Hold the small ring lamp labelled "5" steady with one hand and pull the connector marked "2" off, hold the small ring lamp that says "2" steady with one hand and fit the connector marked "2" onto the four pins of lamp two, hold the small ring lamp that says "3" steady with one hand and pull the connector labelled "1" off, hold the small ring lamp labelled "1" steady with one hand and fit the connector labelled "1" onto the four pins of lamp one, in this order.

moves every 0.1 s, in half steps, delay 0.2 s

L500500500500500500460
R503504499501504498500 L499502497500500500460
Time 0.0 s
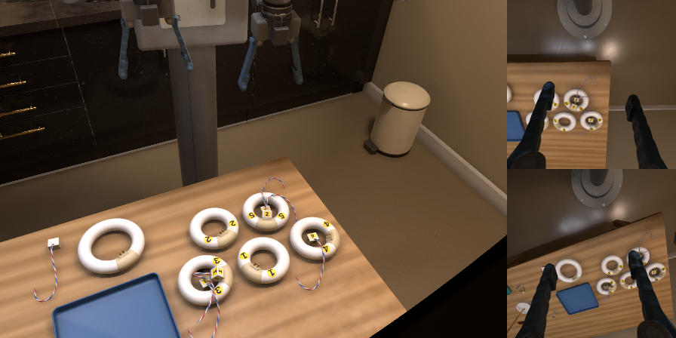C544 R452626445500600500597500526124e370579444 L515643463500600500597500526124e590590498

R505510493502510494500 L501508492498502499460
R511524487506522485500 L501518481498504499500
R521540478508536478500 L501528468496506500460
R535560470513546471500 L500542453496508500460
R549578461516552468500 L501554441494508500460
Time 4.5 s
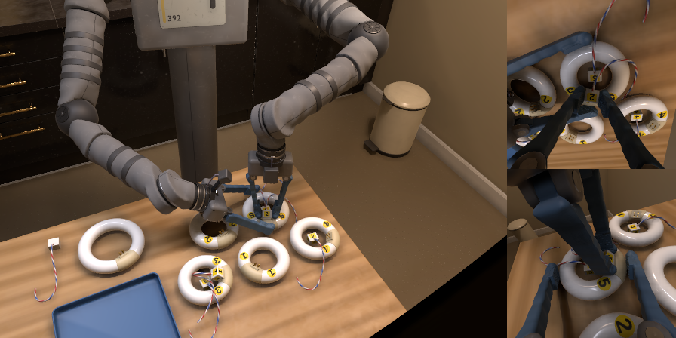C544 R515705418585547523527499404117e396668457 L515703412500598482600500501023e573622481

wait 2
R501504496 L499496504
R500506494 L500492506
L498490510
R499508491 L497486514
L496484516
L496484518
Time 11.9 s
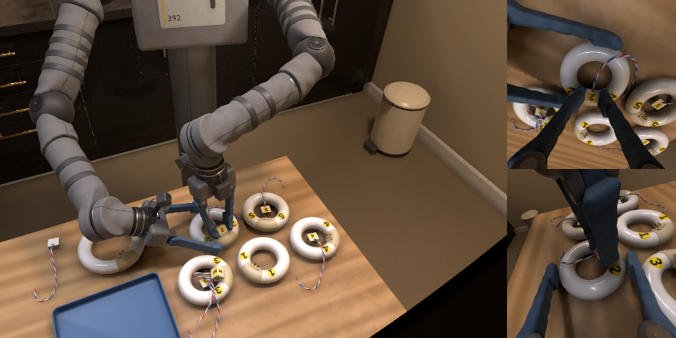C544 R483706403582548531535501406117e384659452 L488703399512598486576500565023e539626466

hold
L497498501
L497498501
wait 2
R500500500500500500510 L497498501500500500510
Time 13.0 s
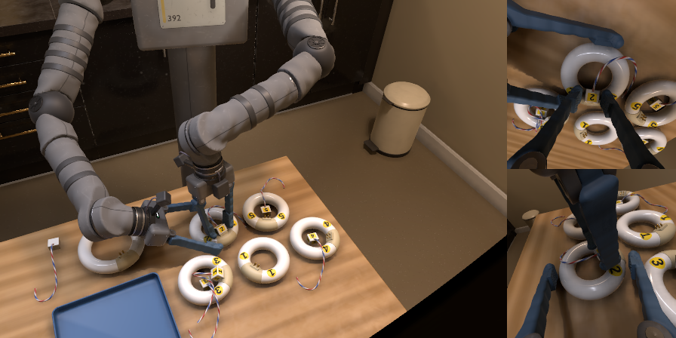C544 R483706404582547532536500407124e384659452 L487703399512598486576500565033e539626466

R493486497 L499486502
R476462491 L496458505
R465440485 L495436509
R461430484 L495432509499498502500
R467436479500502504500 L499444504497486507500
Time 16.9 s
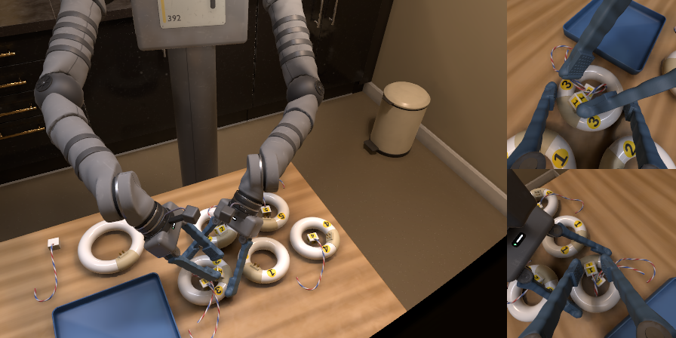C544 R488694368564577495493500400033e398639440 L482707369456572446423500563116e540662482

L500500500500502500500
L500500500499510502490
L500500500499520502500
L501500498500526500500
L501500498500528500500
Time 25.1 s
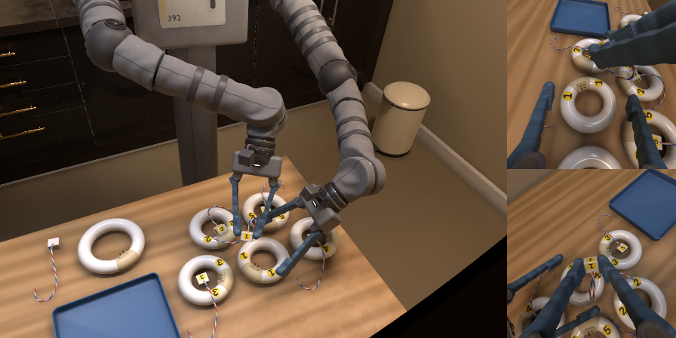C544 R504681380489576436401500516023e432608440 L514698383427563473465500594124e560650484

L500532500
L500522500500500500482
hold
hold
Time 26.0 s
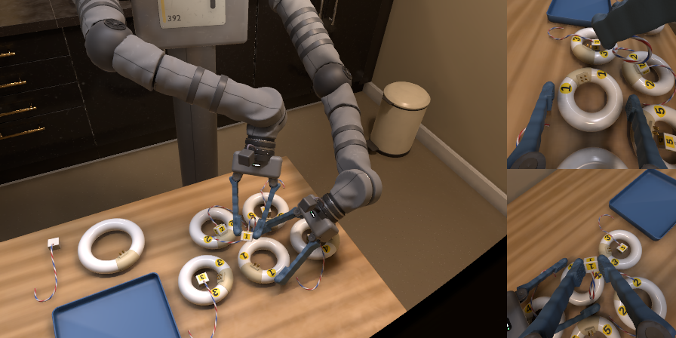C544 R504681380489576436401500516023e432608440 L514706383427562473465500594124e557652483

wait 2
L500500500500498500500
L500500500500488500500
L500500500500474500500
L499500502501456498500
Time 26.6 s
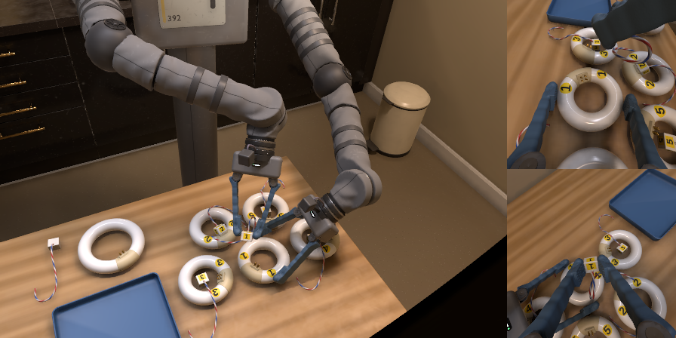C544 R504681380489576436401500516023e432608440 L514706383427562473465500594115e557652483

L499500502498442499500
L499500504498442499500e526570584
L499500502497450501510
L497500501497468501500
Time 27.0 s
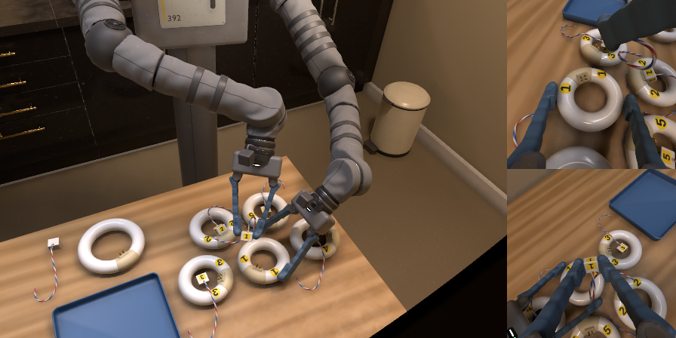C544 R504681380489576436401500516023e432608440 L514706383433564462450500587115e563660493

L498500499
hold
L500500500499504502500
L500494500500526500500
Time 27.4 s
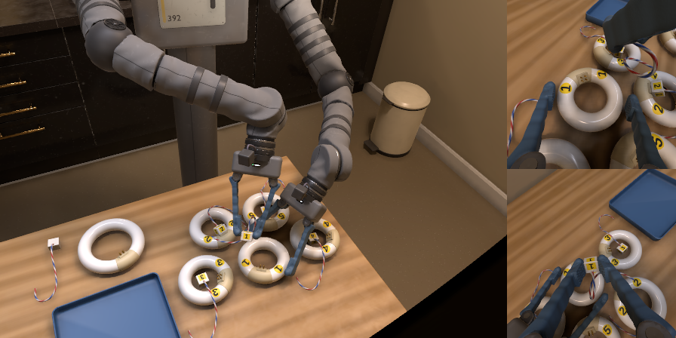C544 R504681380489576436401500516023e432608440 L514705383445563445429500570124e564667501

L501486498499550502500
L503488499495562507500
L503492499492560516500
R506502500 L500496500490548520500
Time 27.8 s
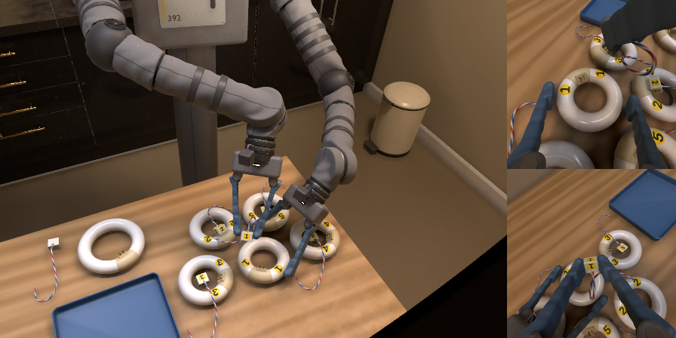C544 R504681380489576436401500516023e432608440 L514705383440563451437500578124e564664498

R524510498e532502512 L501498498493530514500
R541518494e554508522 L498498499
R553522494 L500500500497506501500
R550528493500500500500 L500500500
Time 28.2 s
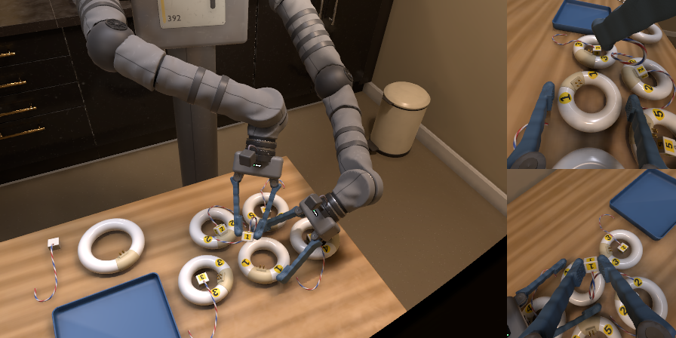C544 R505682379489577437401500516023e434608440 L514704383422555469463499593124e558654485

R534540495
R518548498
R506550500
R502540501
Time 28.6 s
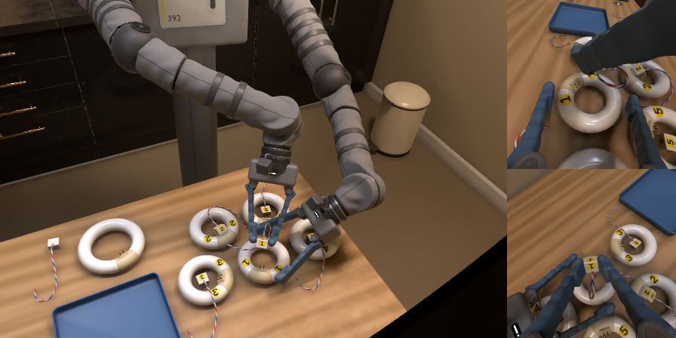C544 R512685378489577437401499517023e444612445 L514704383421554471465500594124e557653484

R500526500
hold
hold
hold
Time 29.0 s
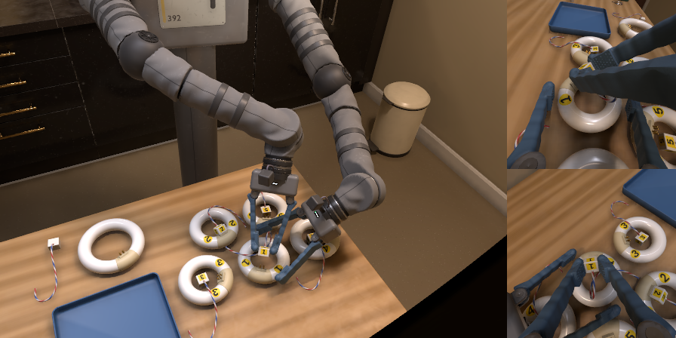C544 R513693378489577437401499516023e446617446 L514704383421554471465500594124e557653484

R498510499503504499500 L500504500
R497520501503506499500 L502508501
R499528502503506499500 L502510501
R502530501 L500508500
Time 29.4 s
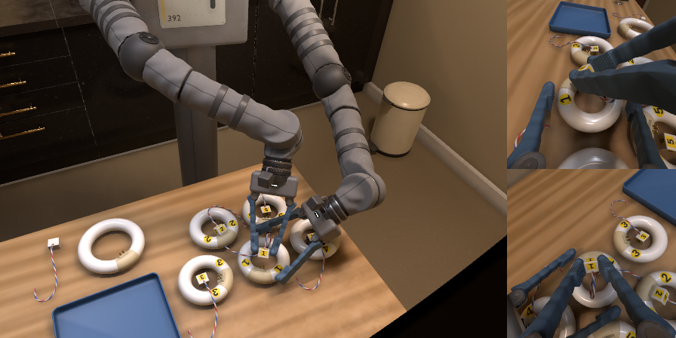C544 R513694378489577437402500517023e446618446 L514705383421554470465500594124e557653484

R502526501 L500506500
R500520500
R500512500
hold
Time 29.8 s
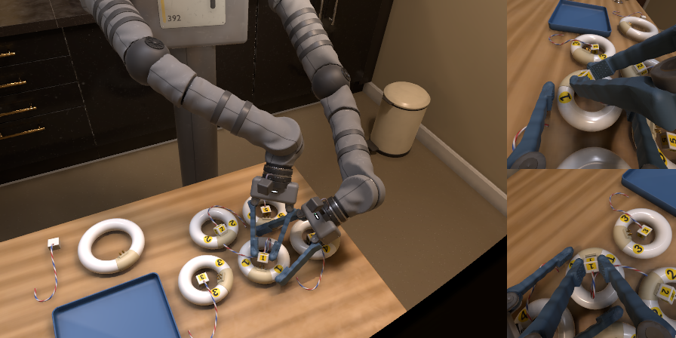C544 R513699378487578438402500520023e448621448 L515706383421554470465500594124e556653483

hold
L500500500502500501483
hold
hold
hold
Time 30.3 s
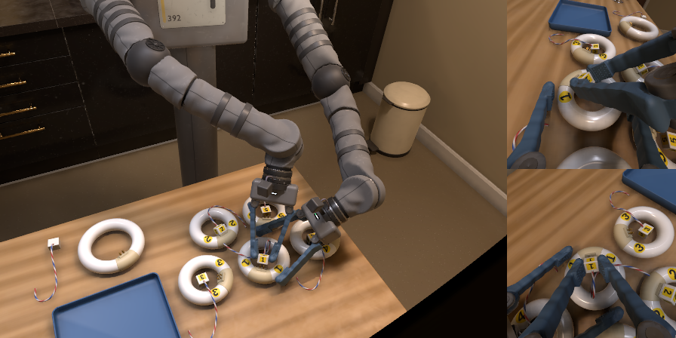C544 R513700378488577438402500519023e448622449 L515706383421554471465500594124e556653483

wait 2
R499502497
R498506493499500502500
R499508491
R499510491
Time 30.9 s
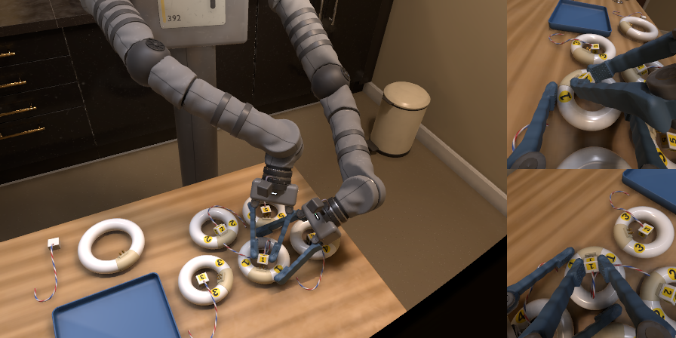C544 R513700378488577438402500519023e448622449 L515706383421554471465500594115e556653483

R499512491
R499514487
R497518484
R496520482
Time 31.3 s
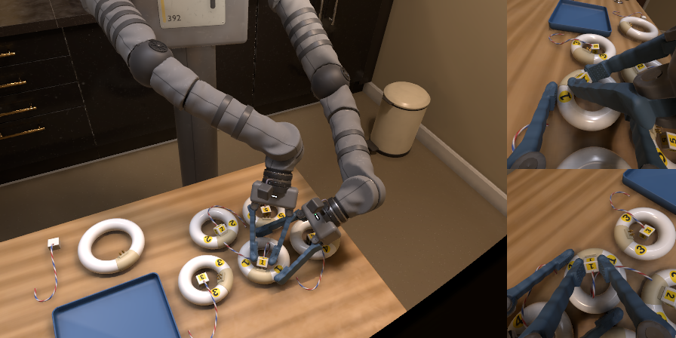C544 R513701377487577438402499520023e449624450 L515706383421554471465499594115e556653483

R495520483
R497518486
R495518485
R496516488
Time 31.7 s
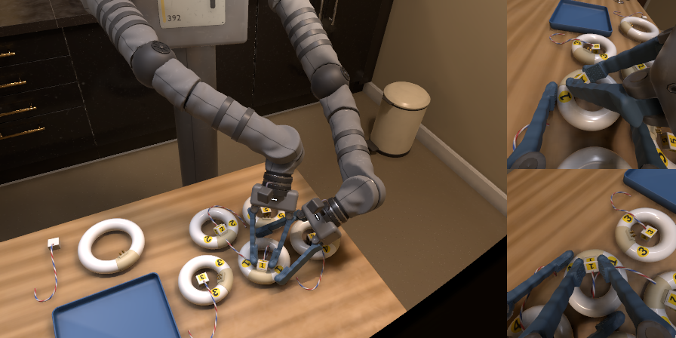C544 R513702376487577438402499520023e450625451 L515706383421554471465499594115e556652482

R496512492
R496506499
R497502501
R499500504
R500498506
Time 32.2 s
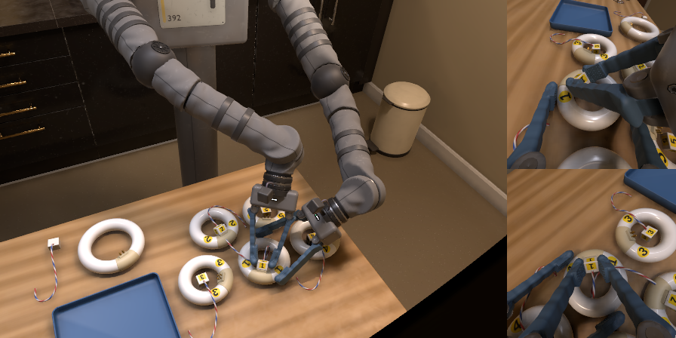C544 R513702376487577438402499519023e450625450 L515706382421554470464499593115e556653483

L499500502500500500500
R501498503
hold
hold
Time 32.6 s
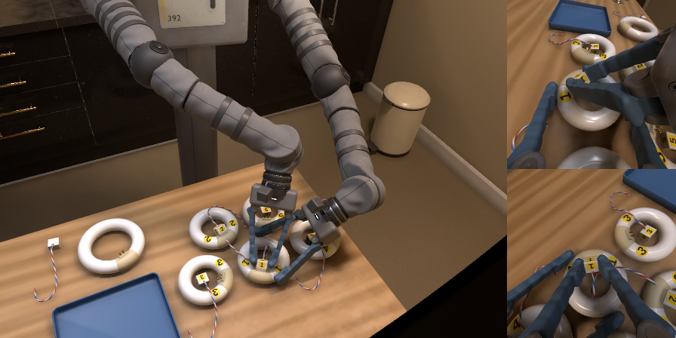C544 R513702376487577438402499519023e449624450 L515706383421554471465499594115e556653483

R502500501500500500510 L501500498500500500510
hold
hold
L498500499
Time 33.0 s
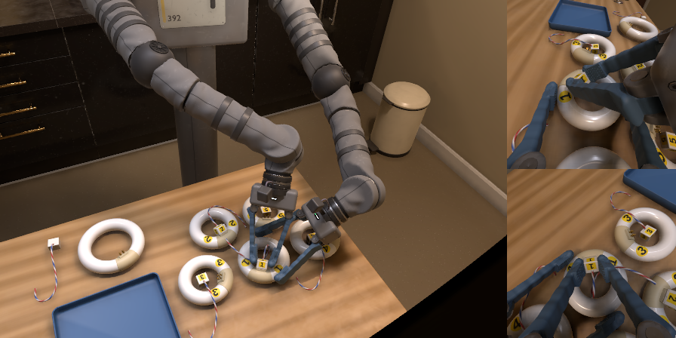C544 R513702376487577438402499519023e450624450 L515706383421554471465500594116e556653483

hold
hold
R499496502 L504498501
R503480514 L519488507
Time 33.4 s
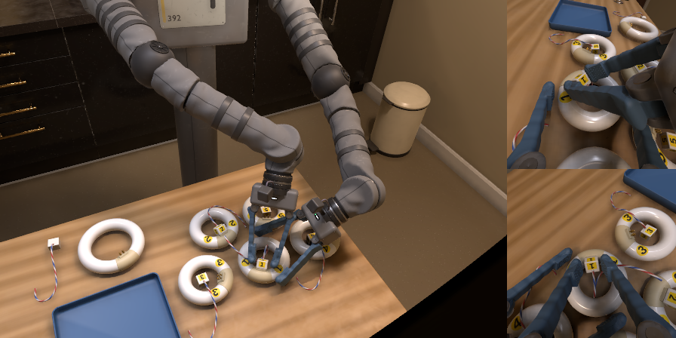C544 R513702377487577438402499519033e450624450 L515706383421554471465500594124e556653483

R504462529 L537474514
R505440544 L551452523
R503424550 L554434527
R493412548 L543414529
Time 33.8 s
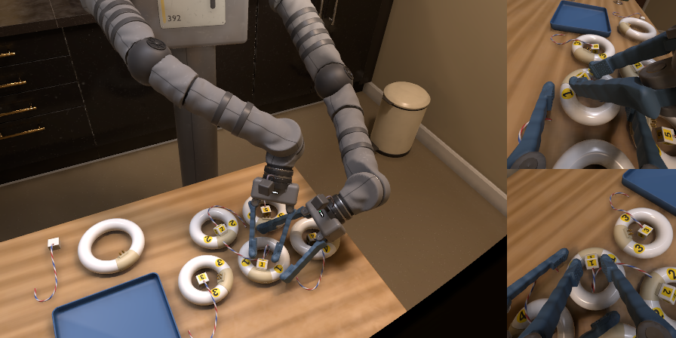C544 R514698379487577438402499519033e449622449 L518704384421554471465499594124e558653484

R488404545 L529398530500500500500e560490539
R479402539 L517390530
R479404535 L511390528
R481418529 L508406524
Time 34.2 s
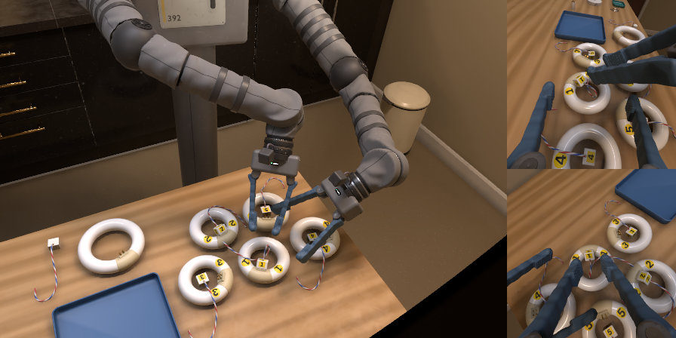C544 R513684387488577437402500519033e443610445 L525689389422554470464500593124e569651491

R485436522 L506426519
R491462514 L504454512
hold
R497494501
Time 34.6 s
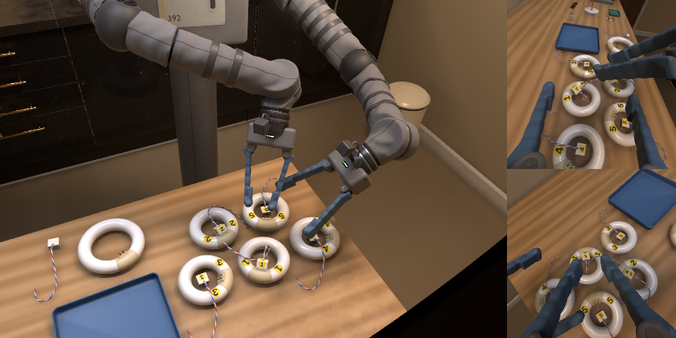C544 R510671392488577437402500519033e438598443 L526674393422555470464500593124e576648495

hold
hold
hold
hold
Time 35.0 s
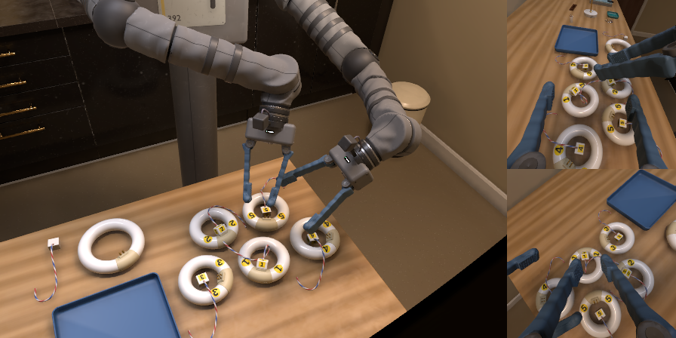C544 R509669392487577438402499519033e438596443 L526672393421554470465500594124e577647495

hold
hold
hold
hold
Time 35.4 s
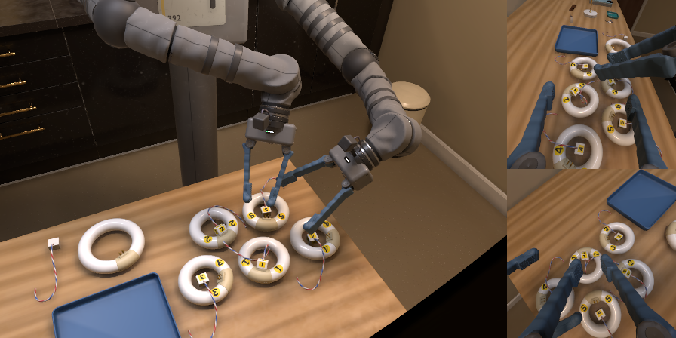C544 R509669392487577438402499519033e438596443 L526672393421554470465500594124e577647495

hold
hold
hold
hold
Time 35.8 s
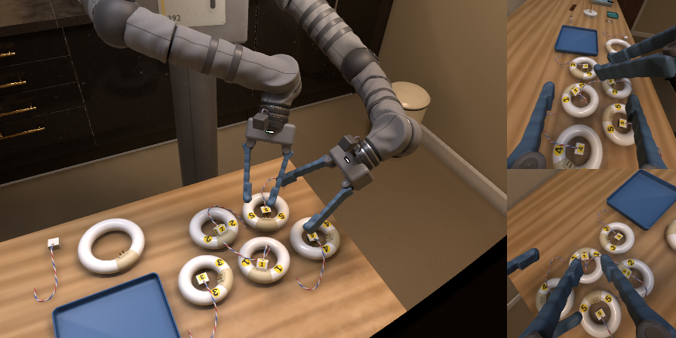C544 R509669392487577438402499519033e438596443 L526672393421554470465500594124e577647495

done
